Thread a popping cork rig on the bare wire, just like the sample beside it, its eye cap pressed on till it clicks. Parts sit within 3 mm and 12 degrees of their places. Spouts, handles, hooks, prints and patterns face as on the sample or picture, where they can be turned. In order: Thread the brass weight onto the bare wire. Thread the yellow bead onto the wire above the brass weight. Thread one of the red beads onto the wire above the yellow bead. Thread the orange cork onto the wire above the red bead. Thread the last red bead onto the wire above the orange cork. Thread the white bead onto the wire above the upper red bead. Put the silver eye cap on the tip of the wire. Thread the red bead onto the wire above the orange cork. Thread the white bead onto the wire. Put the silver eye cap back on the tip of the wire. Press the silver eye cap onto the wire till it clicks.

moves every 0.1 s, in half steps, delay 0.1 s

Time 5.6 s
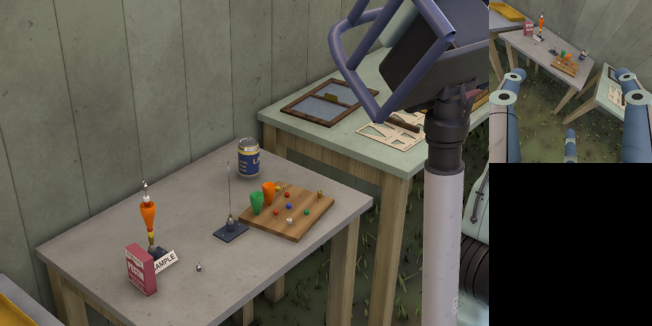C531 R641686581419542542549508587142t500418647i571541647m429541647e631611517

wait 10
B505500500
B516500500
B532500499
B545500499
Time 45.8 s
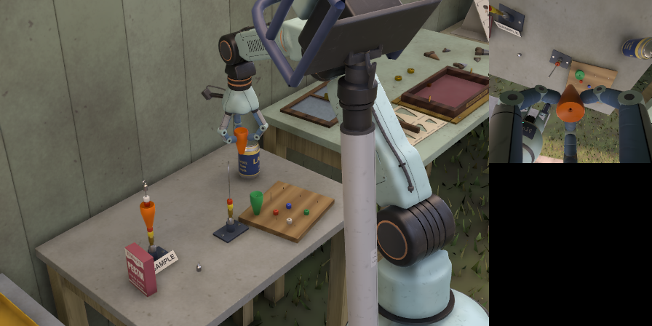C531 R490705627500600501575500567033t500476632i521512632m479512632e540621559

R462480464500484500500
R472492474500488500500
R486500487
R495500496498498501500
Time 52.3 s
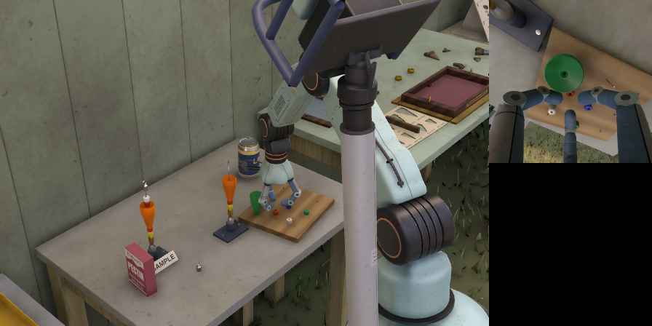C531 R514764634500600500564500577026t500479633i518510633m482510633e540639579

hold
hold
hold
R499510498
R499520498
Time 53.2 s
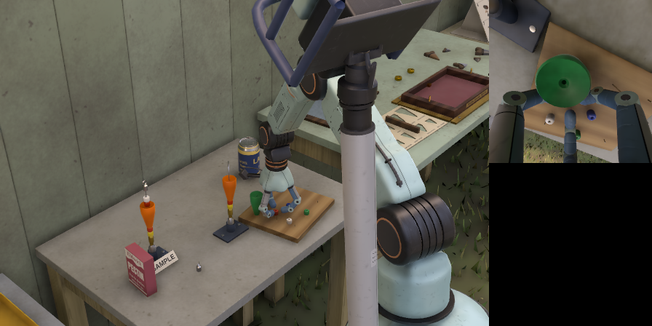C531 R514770633500600500564500577026t500479633i518510633m482510633e539642581

R500510500
hold
hold
Rt500506500i496497500m504498500
hold
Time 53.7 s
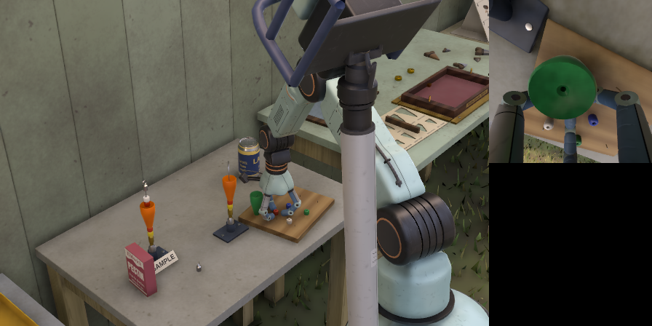C531 R514772633500600500564500577026t500479633i518510633m482510633e539643582

Rt500505500i495497500m505498500
Rt500504500i495498500m505498500
Rt500504500i495498500m504498500
Rt500505500i499500500m502499500
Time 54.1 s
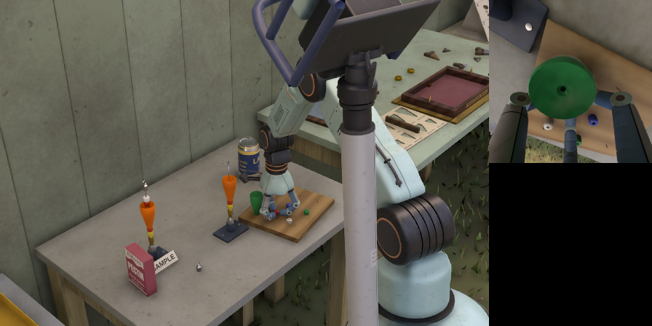C531 R514772633500600500564500577014t500485633i513507633m487508633e539643582

Rt500501498i497498498m503498498
R500502500t500501497i495497496m505497496
hold
Ri496498497m504498497
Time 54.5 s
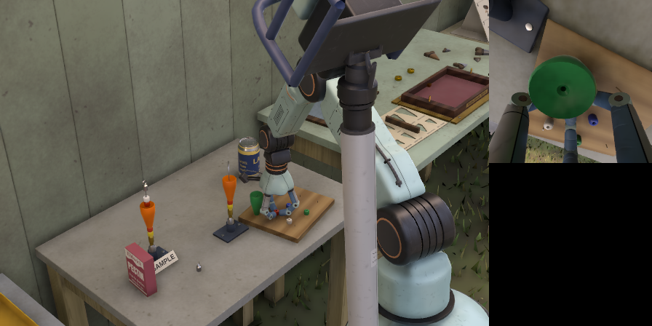C531 R514772633500600500564500577012t500486633i512507633m488507633e539643582

hold
hold
R500484500
R500464500
R494440497
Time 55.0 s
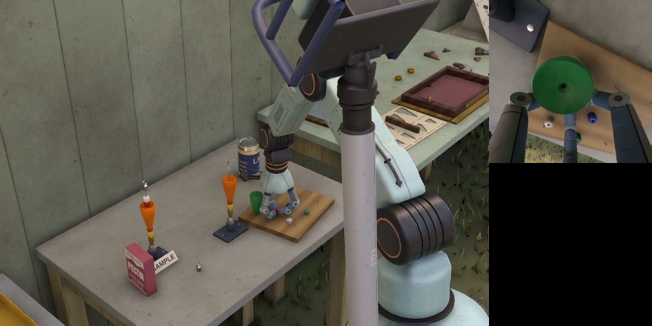C531 R514769634500600500564500577012t500486632i512506632m488507632e539643581

R487422493
R479406491
R474402490
R473402488500502500500
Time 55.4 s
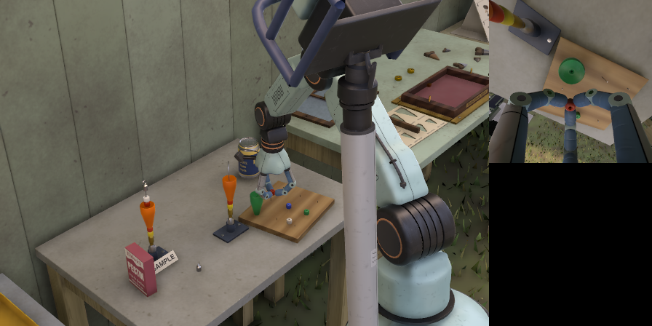C531 R511751632500600500564500577012t500486632i512506632m488507632e541633574

R472402486
R467400486
R464402485499502498500
R453412481
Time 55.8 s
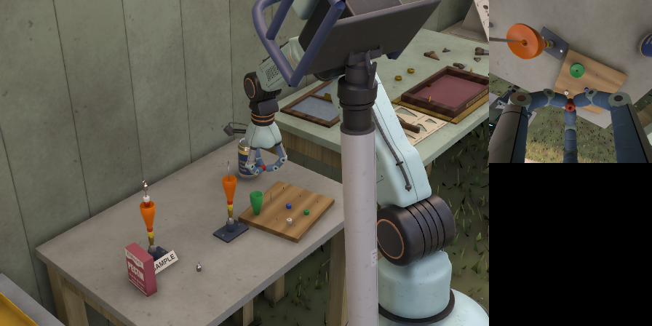C531 R504729629500600501565500576012t500486632i512506632m488507632e542624565

R440426474498502501500
R428448469
R425470468500502500500
R438488475
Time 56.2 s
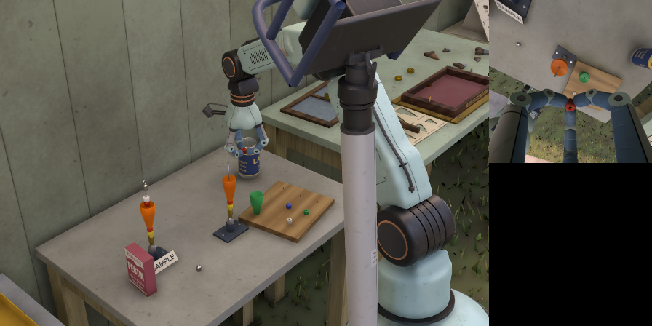C531 R491715622500600500566500575012t500486632i512506632m488507632e540620558

R458496482
R482500492
hold
R500500500
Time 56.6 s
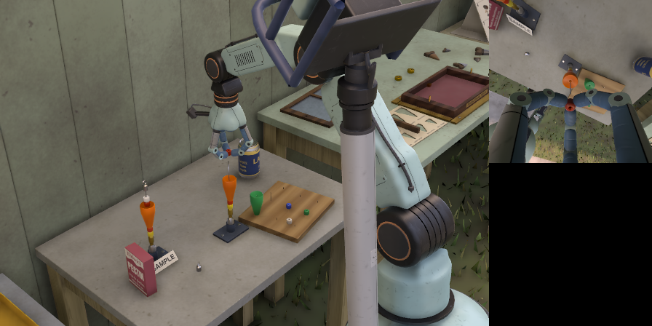C531 R483714619500600500566500575012t500486632i512506632m488507632e536621557

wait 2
R499512503
R499522503
R498522501
R500520500
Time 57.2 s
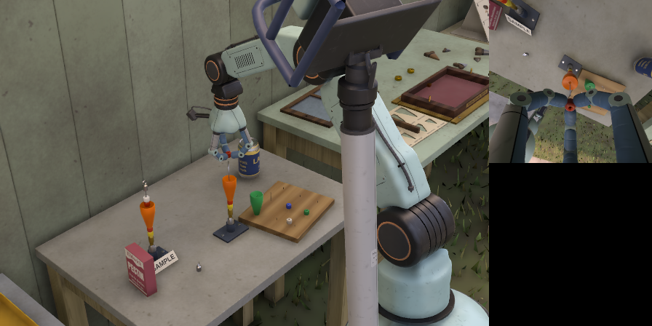C531 R483716619500600500566500575012t500486632i512506632m488507632e536622558

R500520500
R500524500
R500536500
R500548500
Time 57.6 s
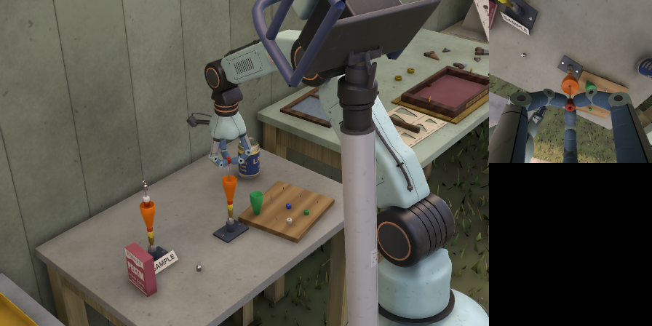C531 R483721619500600500566500575012t500486632i512506632m488507632e535623559

R500546500
R502536499t500502499i497497497
R502520499
R500506500
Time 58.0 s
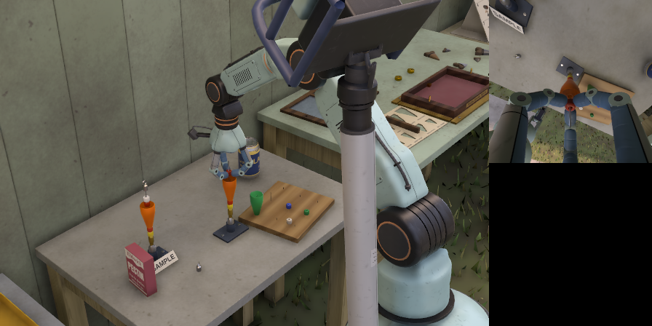C531 R483730619500600500566500575012t500486632i512506632m488507632e533626561

hold
hold
Rt500501500i498499499m502499499
Rt500500499i499500500m501500500
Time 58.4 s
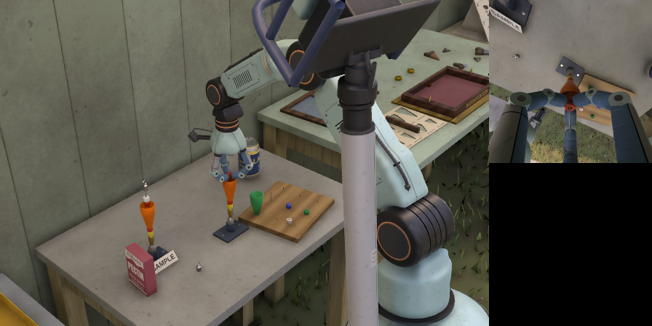C531 R483731619500600500566500575012t500486632i512506632m488507632e533626561

Rt500498500i502501500m498501500
Rt500497500i503502500m497502500
hold
Rm498501500
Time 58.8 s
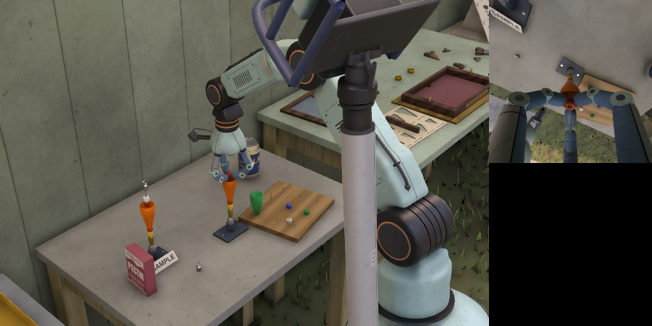C531 R483731619500600500566500575017t500483632i514507632m486508632e533626561

Rt500499500i501501500
hold
Ri500501500
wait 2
R500484500t500497500i503502500m497502500
R500464500
R500438500
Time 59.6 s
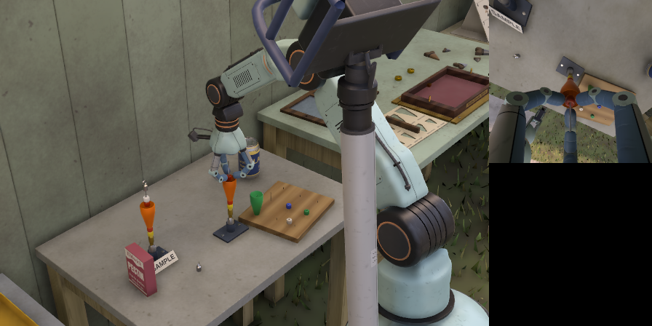C531 R483730619500600500566500575021t500481632i516509632m484509632e533626561

R505422502
R533430502
R562460504
R572512506500496500500
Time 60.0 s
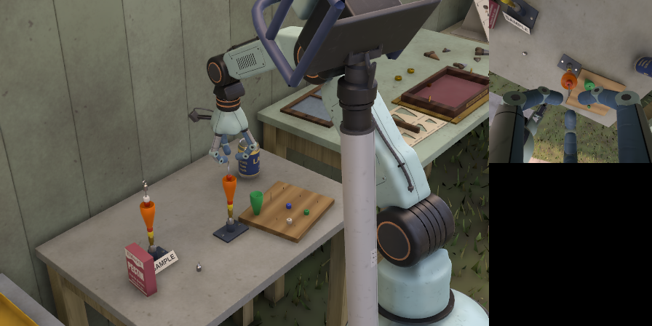C531 R486715620500600501566500575026t500479633i518510632m482510632e538621557

R567560506499492498500
R560586505499492498500
R555590504500492500500
R555590504500490500500
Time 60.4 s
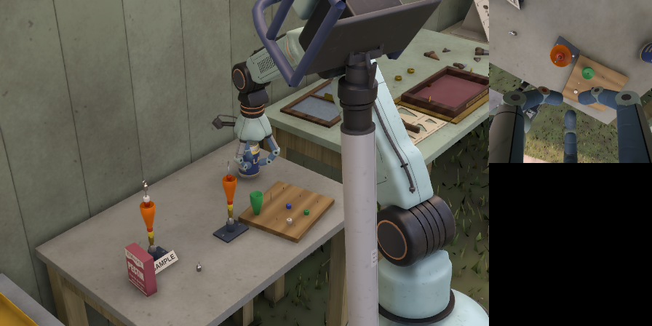C531 R500725621500600500563500578026t500479633i518510632m482511632e543619558

R555590504500492500500
R555592504500492500500
R552592503500490500500
R550586504502492499500
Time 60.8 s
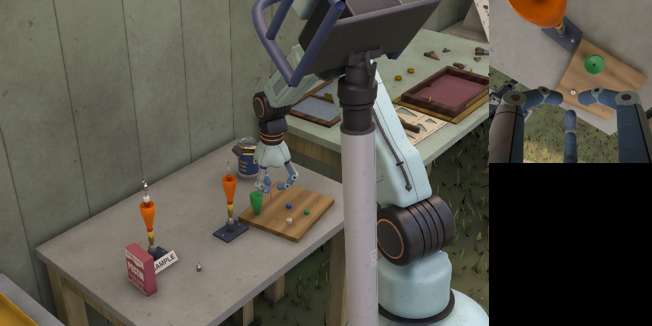C531 R512745622500600500558500582026t500479633i518510632m482511632e543624565

R548578503502492499500
R535558501
R522538502500496500500
R510518501
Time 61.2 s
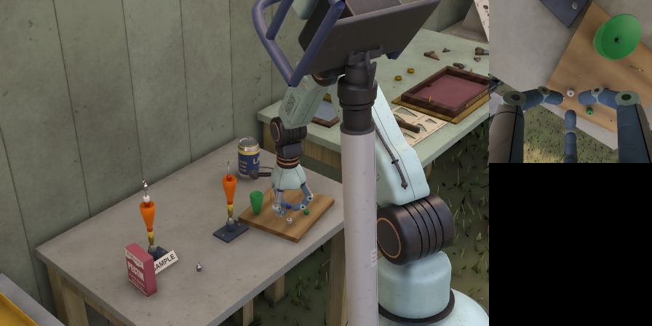C531 R522761623500600500553500585026t500479633i518510632m482511632e544631573

R503506501
hold
hold
hold
R499510498
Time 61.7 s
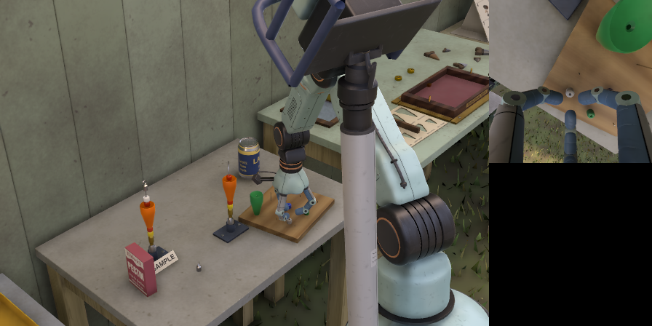C531 R523764623500600500552500585026t500479633i518510632m482511632e544632575

R499520498
R499524498
R498524501
R500524500
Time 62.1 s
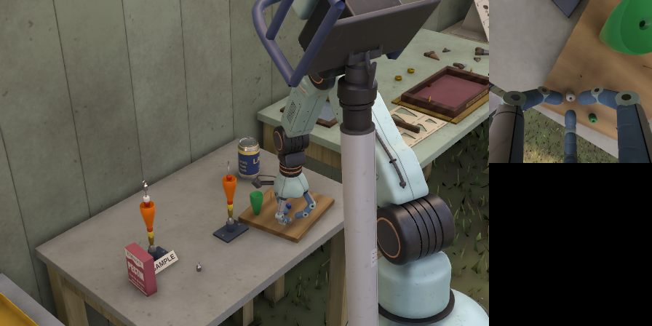C531 R523768623500600500552500585026t500479633i518510632m482511632e543634576

R500520500
hold
R500504500
hold
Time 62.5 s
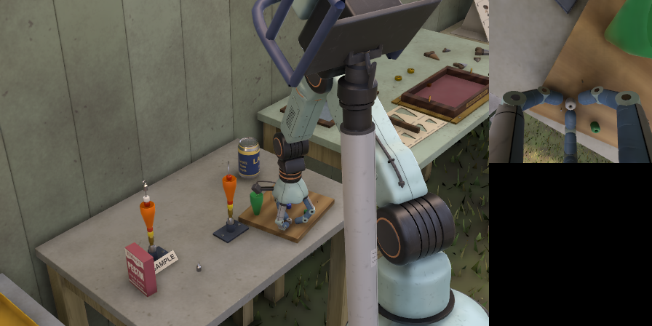C531 R523772623500600500552500585026t500479633i518510632m482511632e542637578

hold
Rt500506500i496498500m504498500
hold
Rt500505500i496498500m504498500
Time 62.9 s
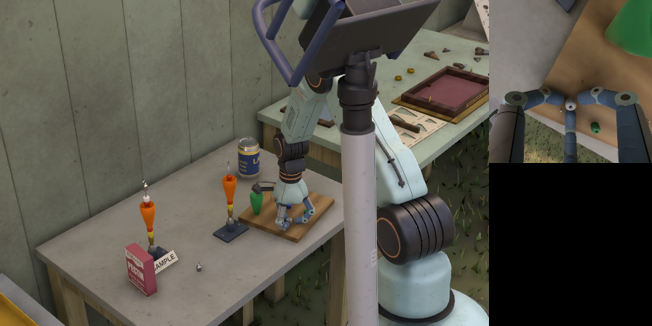C531 R523772623500600500552500585022t500482633i517509632m483510632e542637578

Rt500504500i496498500m504497500
Rt500504500i496498500m504497500
Rt500504500i496498500m504497500
Rt500500499i499499499m501500499
